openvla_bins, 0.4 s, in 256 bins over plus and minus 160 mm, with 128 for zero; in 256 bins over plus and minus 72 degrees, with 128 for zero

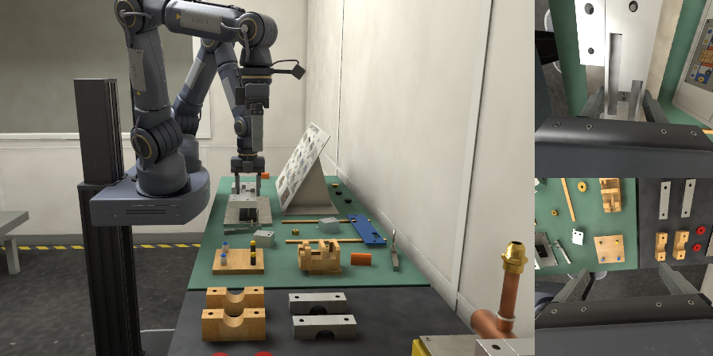R -22 -79 896, 0 97 24, 4 24 -97, 110. L -65 49 1410, 0 97 24, 100 0 4, 56. Base. Camera 449, 0 -97 -24

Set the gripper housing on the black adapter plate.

128 128 128 128 128 128 255 128 135 130 128 128 128 106 128 128 128
